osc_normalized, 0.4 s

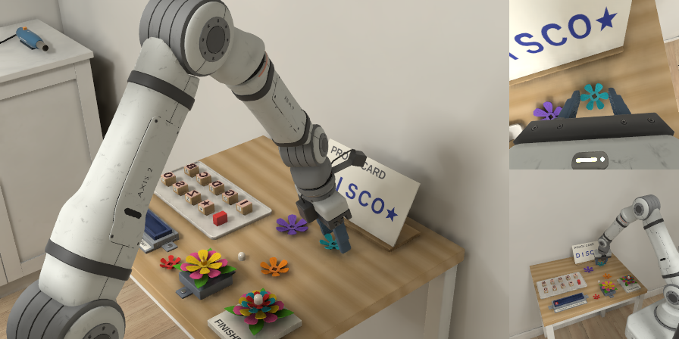R 627 52 25, 29 -9 -95, -29 -96 0, 53. Base. Camera -207 -665 810, 58 65 -50, 73 -68 -4

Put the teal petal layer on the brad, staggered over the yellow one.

[-0.274, 0.112, 0.172, -0.002, 0.000, 0.393, 0.04, 0.000, 0.000, 0.000]
